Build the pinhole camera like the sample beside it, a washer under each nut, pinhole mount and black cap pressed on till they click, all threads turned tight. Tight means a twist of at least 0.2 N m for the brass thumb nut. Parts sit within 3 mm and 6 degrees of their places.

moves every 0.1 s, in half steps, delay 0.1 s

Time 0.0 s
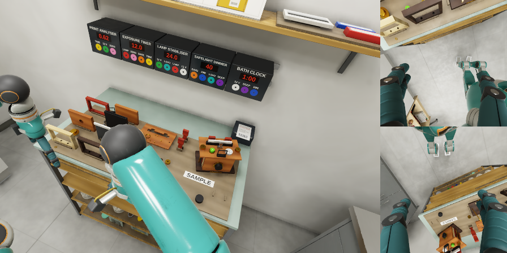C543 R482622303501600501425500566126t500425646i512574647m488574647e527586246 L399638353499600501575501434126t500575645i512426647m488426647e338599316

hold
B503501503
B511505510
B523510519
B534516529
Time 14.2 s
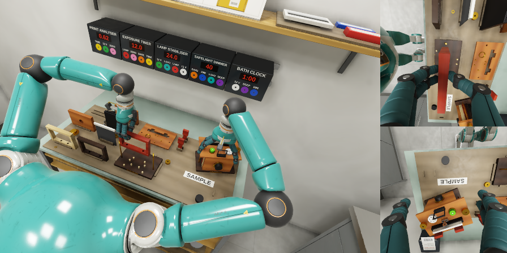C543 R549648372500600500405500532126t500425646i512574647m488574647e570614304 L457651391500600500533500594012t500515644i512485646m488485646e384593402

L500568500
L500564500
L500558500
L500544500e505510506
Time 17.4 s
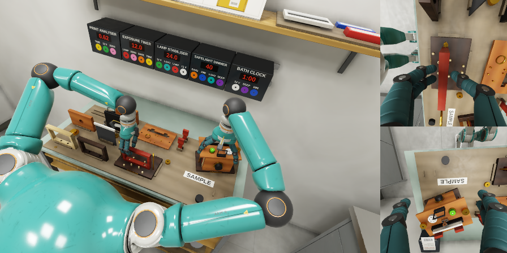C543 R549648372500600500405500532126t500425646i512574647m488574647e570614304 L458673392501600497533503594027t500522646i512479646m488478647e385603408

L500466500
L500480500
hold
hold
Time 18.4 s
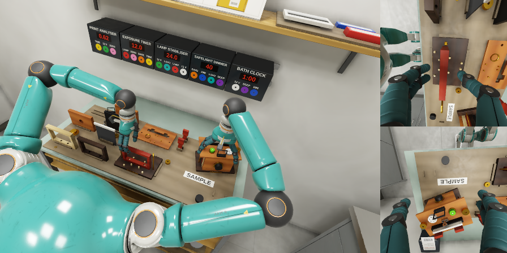C543 R549648372500600500405500532126t500425646i512574647m488574647e570614304 L458667392501600496533503594072t500545649i512457650m488456650e384600407

Lt500533482i500462481m500464481
Lt500514489
Lt500506494m500493494
Lt500504496
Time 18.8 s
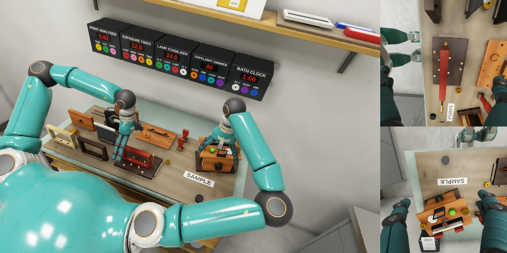C543 R549648372500600500405500532126t500425646i512574647m488574647e570614304 L458667392501600496533503594126t500599630i512399630m488400631e385601407

Lt500502498
L491488502500504500500t500492507i500510505m500509505
L478468504500510500500t500488510i500513508m500513508
L453464510500522500500t500488510m500513508
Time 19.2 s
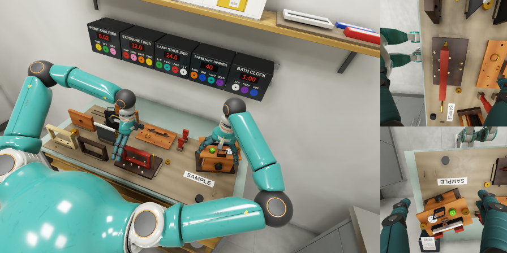C543 R549648372500600500405500532126t500425646i512574647m488574647e570614304 L457666392501600496534503594126t500601627i512400630m488399630e384600407

L420484517500540500500t500493505i500504502m500505503
L395500523502552499500t500495504i500504503m500505504e394520492
L389506525502554499500t500496502i500504502m500503501e388524484
L391504524500554500500t500491505i500509505m500507504e390530477
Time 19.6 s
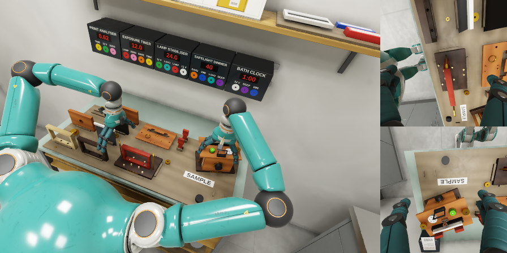C543 R549648372500600500405500532126t500425646i512574647m488574647e570614304 L442662396501600497557502582126t500589636i512410636m488411637e367602406

L391506524501554502500t500499500i500502501m500501501e393534470
L389506525503554500500e395536459
L389504525503554500500e399534448
L391506524500556500500e405534439
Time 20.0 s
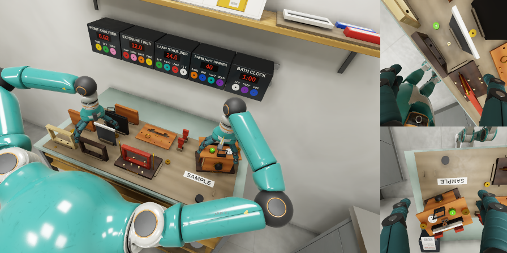C543 R549648372500600500405500532126t500425646i512574647m488574647e570614304 L418663401500600498585501553126t500586638i512415639m488414639e343609399

L391504524500556500500t500501500e411532431
L391506524501554502500
L391506524503554500500
L392506523503556500500
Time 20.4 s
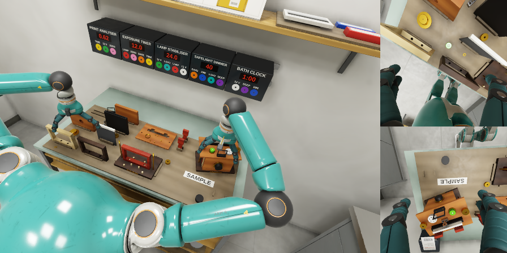C543 R549648372500600500405500532126t500425646i512574647m488574647e570614304 L394664406500600499599500516126t500588638i512414639m488413639e324617384

L394506524501554502500
L417518519500542500500
L453538510500526500500
L481538504
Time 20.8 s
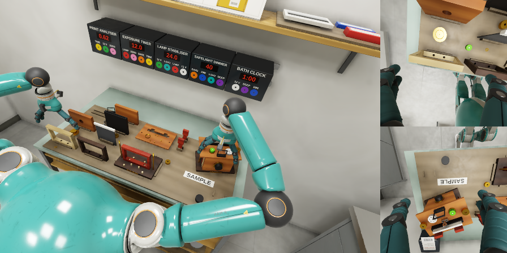C543 R549648372500600500405500532126t500425646i512574647m488574647e570614304 L372666411500600499598500479126t500588638i512414639m488413639e313622368

L497520502
hold
hold
hold
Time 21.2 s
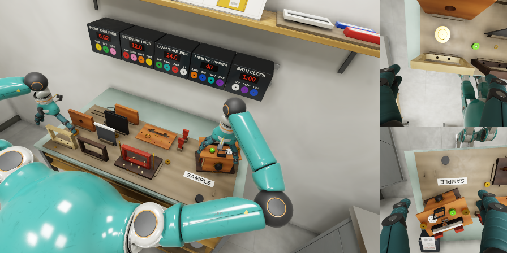C543 R549648372500600500405500532126t500425646i512574647m488574647e570614304 L370672411500600500597500475126t500588638i512414639m488413639e312622366

L502518499
L502534499
L502536499
L500526500
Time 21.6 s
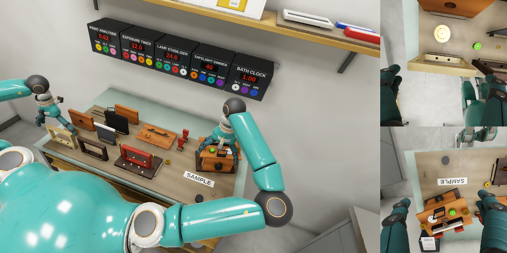C543 R549648372500600500405500532126t500425646i512574647m488574647e570614304 L370675411500600500597500475126t500588638i512414639m488413639e312622366

L499514498
L500504500
hold
hold
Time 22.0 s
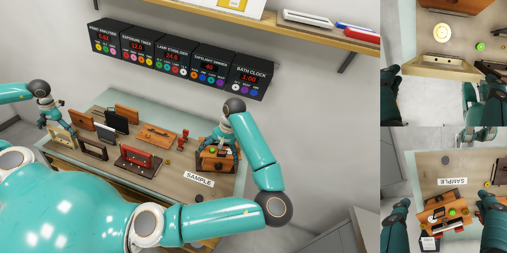C543 R549648372500600500405500532126t500425646i512574647m488574647e570614304 L370679411500600500597500475126t500588638i512414639m488413639e311623366

Lt500492506i500507505m500510506
Lt500488508i500510507m500513508
Lt500487507i500511507m500513507
Lt500487503i500505502m500513503
Lt500497500i500498498m500513501
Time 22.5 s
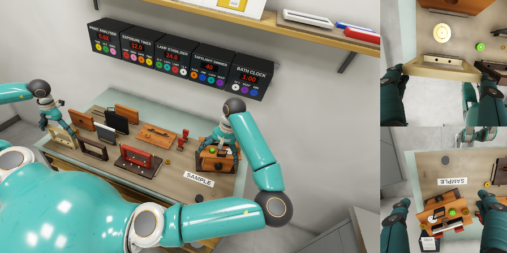C543 R549648372500600500405500532126t500425646i512574647m488574647e570614304 L370679411500600500597500475126t500578644i512420644m488425646e311623366

Lt500505498i500499499m500512500
Lt500508497m500512500
Li500499500m500512500
Li500499500m500512500
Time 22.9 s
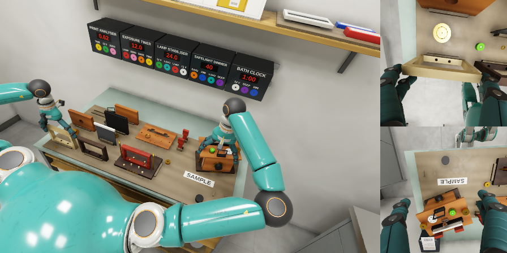C543 R549648372500600500405500532126t500425646i512574647m488574647e570614304 L370679411500600500597500475126t500581642i512418642m488441647e311623366

Lt500490505i500504502m500502501
Lt500480508i500513506m500506501
Lt500486503i500509504m500504500
Lt500494501i500501500m500503499
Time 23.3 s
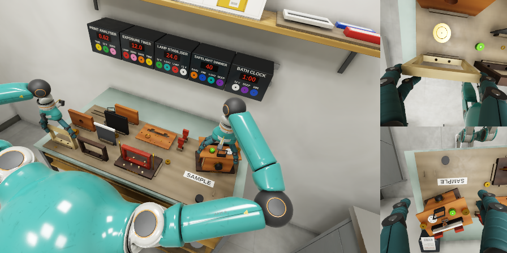C543 R549648372500600500405500532126t500425646i512574647m488574647e570614304 L370679411500600500597500475124t500575645i512419643m488449647e311623366

Lt500499501i500504502m500499500
Lt500491504i500511505m500503500
Lt500483506i500517507m500510500
Lt500477506i500520508m500514500
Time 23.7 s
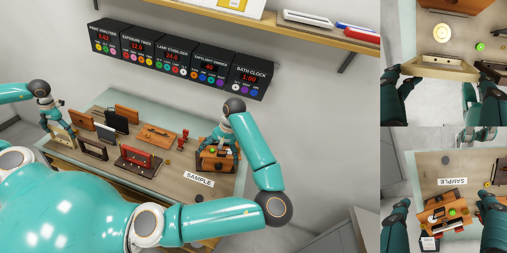C543 R549648372500600500405500532126t500425646i512574647m488574647e570614304 L370679411500600500597500475122t500574645i512418642m488452647e311623366

Li500520507
L500486500t500478504i500524509m500508500
L500462500m500504499
L500438500t500481503i500527510
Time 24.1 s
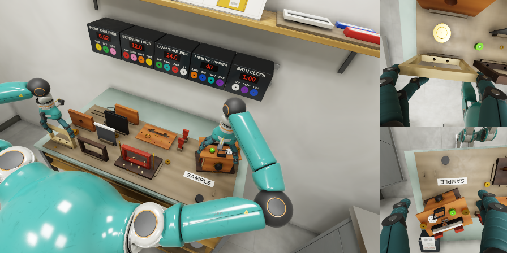C543 R549648372500600500405500532126t500425646i512574647m488574647e570614304 L370676411500600500597500475112t500569647i512415641m488464647e311623366

L500426500
L504424499
L510422497
L524424492
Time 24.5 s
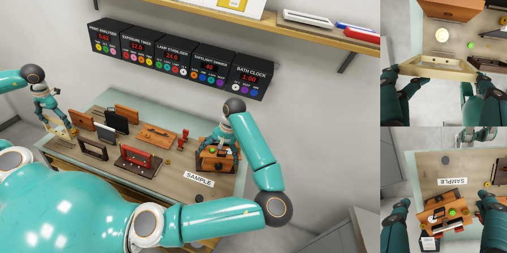C543 R549648372500600500405500532126t500425646i512574647m488574647e570614304 L371661411500600500597500475111t500569646i512415641m488466646e312621368

L542428486
L563440481
L581456475t500483503i500529510e546466555
L593470468e555462557
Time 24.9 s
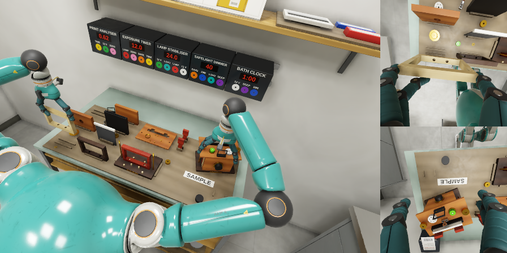C543 R549648372500600500405500532126t500425646i512574647m488574647e570614305 L381647408500600500597500475111t500569646i512415641m488466646e318618377

L601478465i500530510
L602484466
L602484466
L602484466
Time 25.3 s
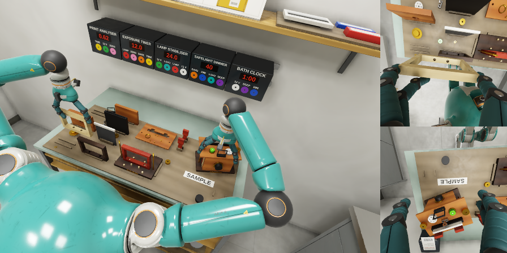C543 R549648372500600500405500532126t500425646i512574647m488574647e570614305 L403642400500600500597500475112t500570646i512416641m488466646e332610389

L602484466e590456540
L603484468e594456532
L602484466e598458524
R500502500 L602486466e599464519
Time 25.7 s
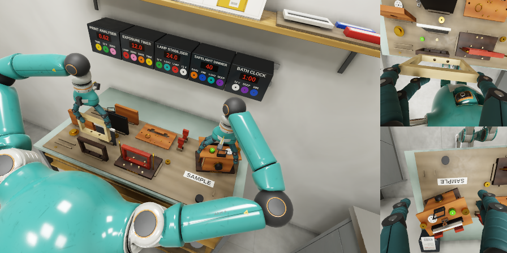C543 R549648372500600500405500532126t500425646i512574647m488574647e570614304 L425639393500600500597500475112t500570645i512416641m488466646e351601398

L602484466e601466512
L601488468e601472505
L596494468e597478500
L586510471e586488498
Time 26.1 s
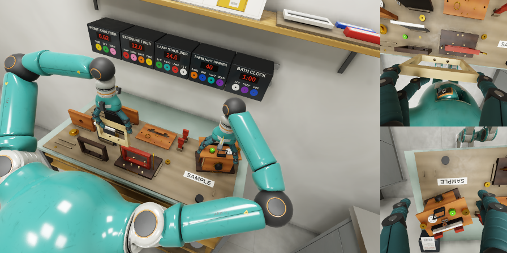C543 R549648372500600500405500532126t500425646i512574647m488574647e570614305 L447636386500600500597500475112t500570645i512416641m488466646e373593401

L570530477e568498501
L551548485
L531556492
L515558496
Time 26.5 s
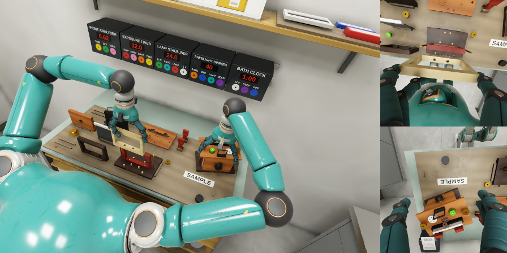C543 R549648372500600500405500532126t500425646i512574647m488574647e570614304 L461643382500600500597500475112t500570645i512416641m488466646e389592401

L504556499
L502554499
L500552500
L500552500e502514509
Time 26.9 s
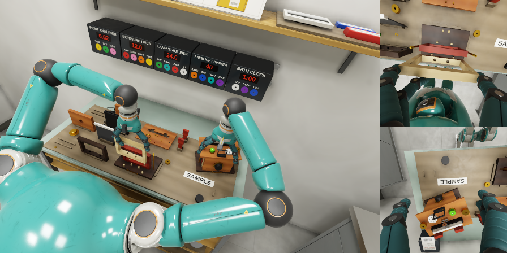C543 R549648372500600500405500532126t500425646i512574647m488574647e570614304 L462655381500600500597500475112t500570645i512416641m488466646e391597405

L498552501
L500550500
L500548500t500482504i500529510
L500538500
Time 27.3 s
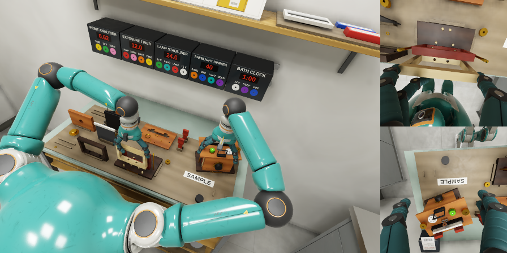C543 R549648372500600500405500532126t500425646i512574647m488574647e570614304 L462666381500600500597500475112t500570645i512416641m488466646e392601407

hold
hold
hold
hold
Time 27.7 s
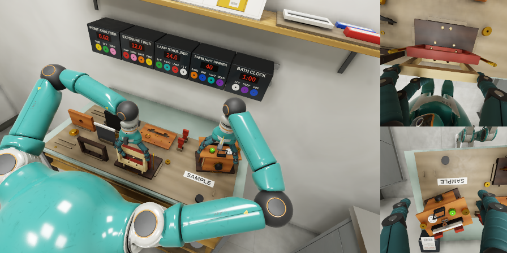C543 R549648372500600500405500532126t500425646i512574647m488574647e570614304 L462670381500600500597500475112t500570645i512416641m488466646e393603408

L507504510
L513508518
L510508513499500498500
L504506505
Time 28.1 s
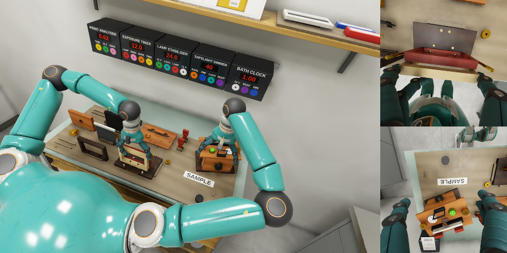C543 R549648372500600500405500532126t500425646i512574647m488574647e570614304 L464671384500600500597499475112t500570645i512416641m488466646e394604408

L500504500t500483504i500530510
L500504500
L500506500
L500510500i500531511
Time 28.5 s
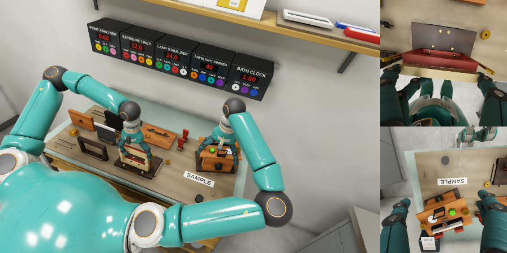C543 R549648372500600500405500532126t500425646i512574647m488574647e570614304 L464672384501600499597499475112t500570645i512416641m488466646e394605409

L500512500
L499514498
L499510498
hold
